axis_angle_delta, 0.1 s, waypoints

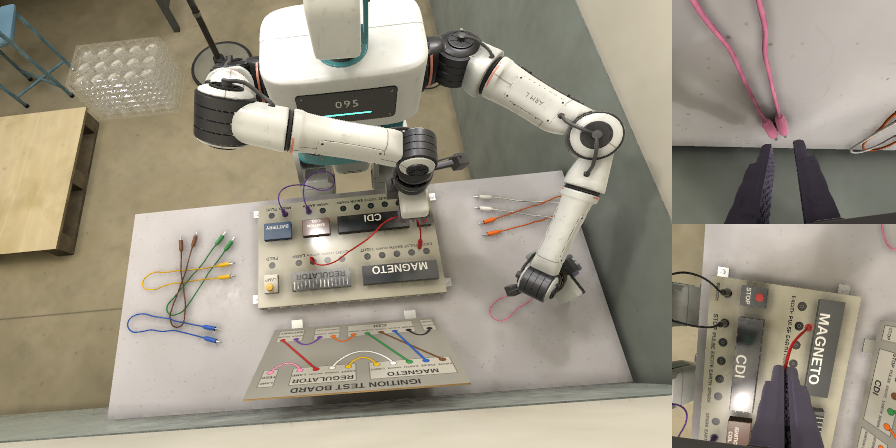R 339 105 239, 0 0 -100, 100 0 0, 1. L 437 532 47, -29 67 -68, -92 -39 0, 21. Base. Camera 653 -1 1017, -37 -6 -93, 6 99 -9

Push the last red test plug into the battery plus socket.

right position: 0.0 0.0 0.0; rotation: 0.02 0.54 0.84 0.6; gripper: 0.0
left position: 0.0 0.0 0.0; rotation: -0.97 0.07 -0.22 0.3
